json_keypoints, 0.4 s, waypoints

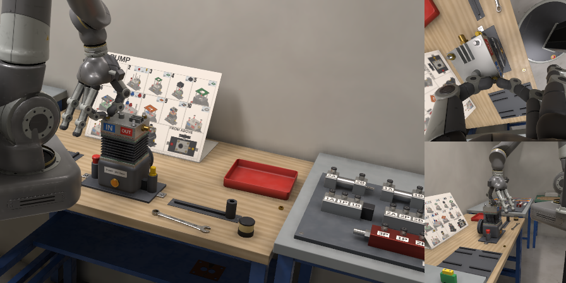R 336 270 1001, 17 -3 -99, -96 -25 -16, 5, tips 0 -17 159, 30 111 168, 0 12 160, -30 114 165. Base. Camera -183 -1186 1596, 47 79 -39, 88 -47 9
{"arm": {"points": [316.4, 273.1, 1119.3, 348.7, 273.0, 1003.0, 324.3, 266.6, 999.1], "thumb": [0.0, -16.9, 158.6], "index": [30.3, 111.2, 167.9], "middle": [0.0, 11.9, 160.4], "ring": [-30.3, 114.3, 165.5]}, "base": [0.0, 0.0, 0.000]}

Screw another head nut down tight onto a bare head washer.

{"arm": {"points": [317.1, 274.3, 1119.4, 345.4, 266.2, 1002.6, 328.5, 276.6, 999.5], "thumb": [0.0, -10.6, 155.4], "index": [30.3, 102.9, 172.7], "middle": [0.0, 4.0, 155.5], "ring": [-30.3, 103.9, 172.4]}, "base": [-0.1, 0.0, 0.000]}
